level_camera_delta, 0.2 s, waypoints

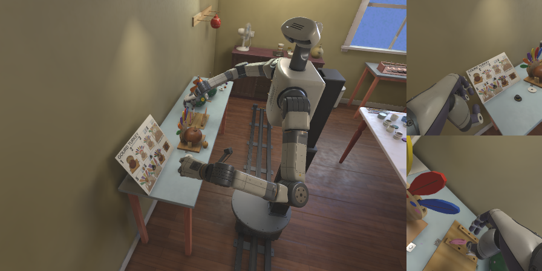R -67 845 1371, 4 98 19, -97 0 23, 22, tips 15 28 124, 24 65 125, 6 65 125, -10 41 65, -21 40 58. L -30 682 618, -15 88 44, 86 34 -38, 13, tips 17 -27 106, 18 -66 108, 7 -44 74, -10 -41 66, -21 -39 60. Base. Camera 1708, 2 63 78, 100 -4 0

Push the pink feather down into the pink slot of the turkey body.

R502543515511500496501t500500500i500500500m500500500r500499501l500500501 L500500500500500500501t500500500m500500500l499500499 B500500500
